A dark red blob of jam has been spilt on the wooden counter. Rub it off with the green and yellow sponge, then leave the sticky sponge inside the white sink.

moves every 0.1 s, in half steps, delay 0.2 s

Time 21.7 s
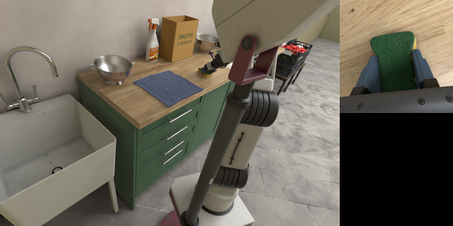C538 R590661601457576550581508557048e596534448

R467502474490500492500
R467502472490500492500
R472502471494500494500
R478502471498500493500
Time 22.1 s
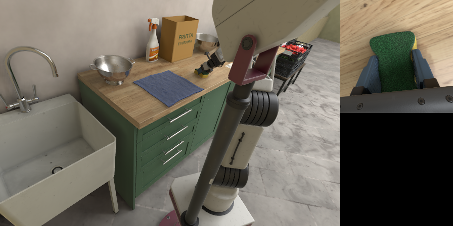C538 R582662597460580544581509557048e593533446

R485500471501498492500
R493500477503498491500
R500502481506500489500
R501502490
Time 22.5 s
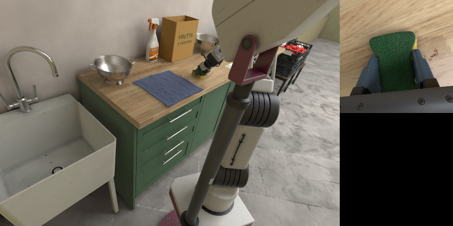C538 R577662591464583543582506557048e591530441

hold
hold
hold
hold
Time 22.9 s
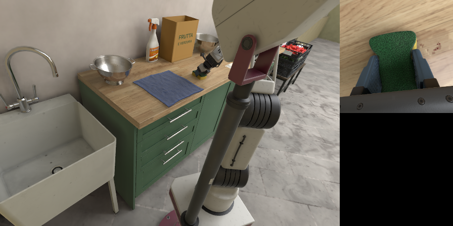C538 R577662588468583545582500557048e590529438

R501500498
R503500499501500498500
R510500497503500492500
R519502494506498489500
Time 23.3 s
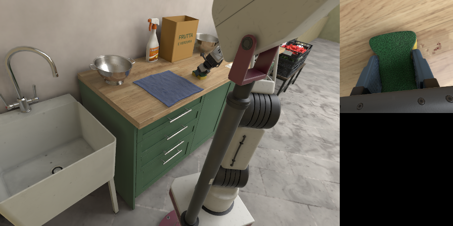C538 R577662588468583545582500557048e590529438

R528502499510498491500
R536504506510500495500
R543504517508500501500
R548502525509500505500
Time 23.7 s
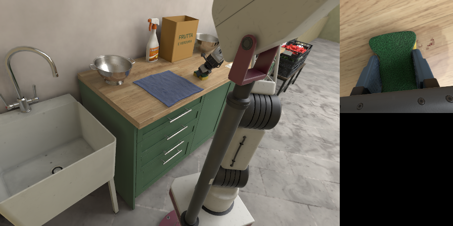C538 R581662587472583549581493558048e591529437

R546502533510500508500
R544500539507500509500
R535502540503500510500
R526502541499500508500
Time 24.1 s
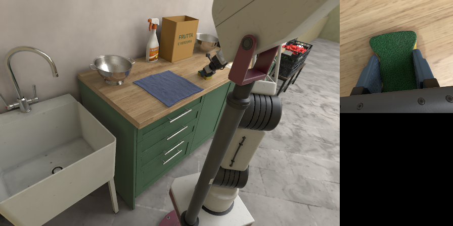C538 R589662591470579553581492558048e594531439

R510504537497500509500
R495504532492500510500
R478502522492500510500
R463504508493500508500
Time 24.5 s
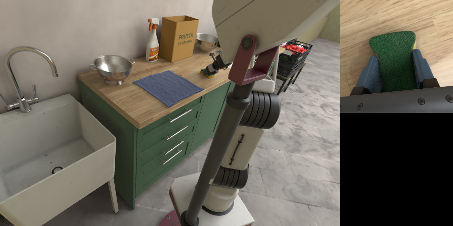C538 R595663600464576554582498558048e597535446

R448506492493500502500
R440506479492500497500
R436506465492500497500
R437504455493500495500
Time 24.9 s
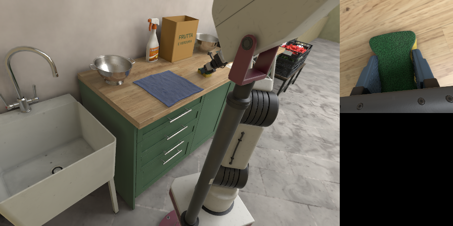C538 R589663602461578549582504558048e595535449

R448504448494500494500
R461504448498500495500
R482504455500498494500
R498504463503498492500
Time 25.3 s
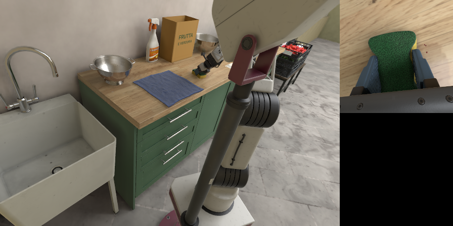C538 R578663595464581547582504557048e591532443

R519504475505500493500
R536504487505500493500
R552504503506500496500
R561504519504500499500
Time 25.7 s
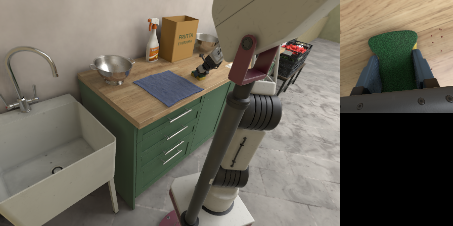C538 R576663586468581548582498558048e590529436

R565502533506500502500
R563504543505500504500
R557502549505500504500
R546502552505500504500
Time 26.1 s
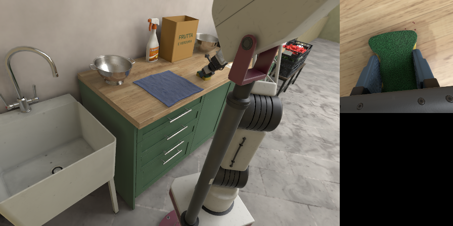C538 R588663589468580551582495558048e593531437

R527502550501500504500
R510502546497500508500
R490502535495500509500
R474504521493500508500
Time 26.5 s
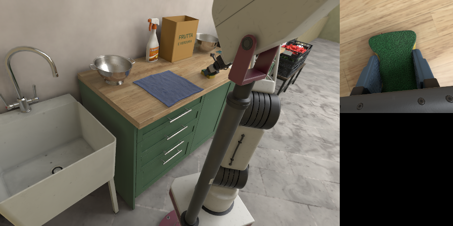C538 R597663598466577553582496558048e597534446

R455504501492500504500
R443504487492500499500
R442504471495500496500
R452504462498500495500
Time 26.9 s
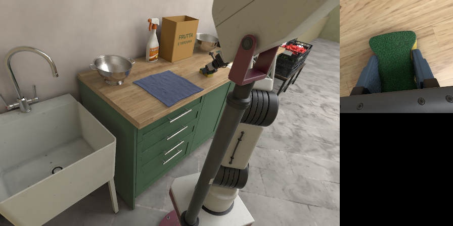C538 R593663603462578549582504558048e597536450

R466504463500500494500
R481500468502500494500
R490486480503500499500
R489470488
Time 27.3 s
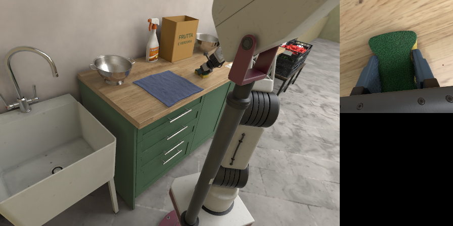C538 R583663596465580548582501557048e593533445

R485448488
R477432481
R466428469
R453430458
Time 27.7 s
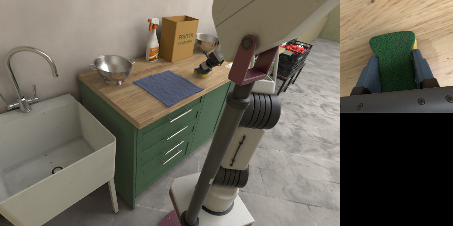C538 R581659593465580549582500557048e591530438

R442442448
R436452442
R433464437
R431466438
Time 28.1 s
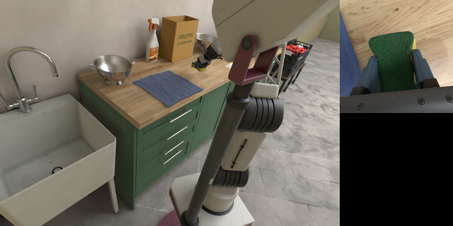C538 R571643585465580549582500557048e589524425

R439472445
R449476453
R461484465
R472486476
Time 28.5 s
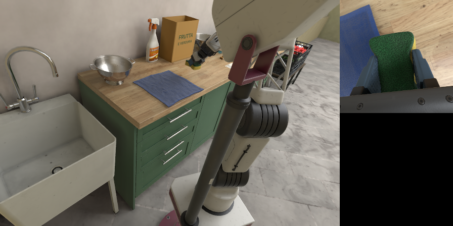C538 R558635572466580549582500557048e586521410

R486492487
hold
hold
hold
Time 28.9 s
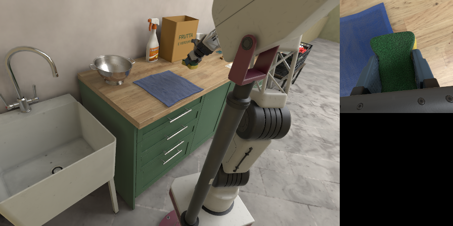C538 R551633566466580549582500557048e586519404

R500500500502500501500
hold
hold
hold
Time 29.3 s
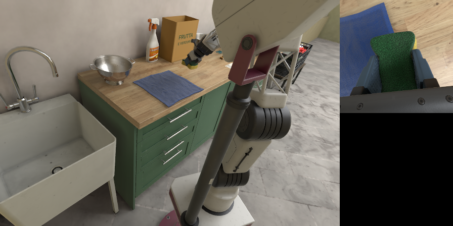C538 R551633566465580549582500557048e586519404

hold
hold
hold
hold
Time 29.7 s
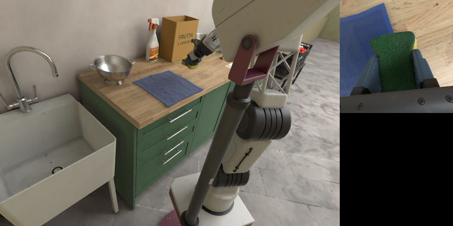C538 R551633566465579550582500557048e586519404

hold
hold
hold
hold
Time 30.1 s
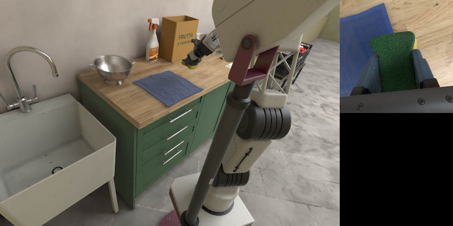C538 R551633566465579550582500557048e586519404

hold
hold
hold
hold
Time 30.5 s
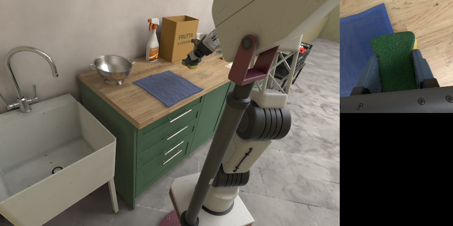C538 R551633566465579550582500557048e586519404

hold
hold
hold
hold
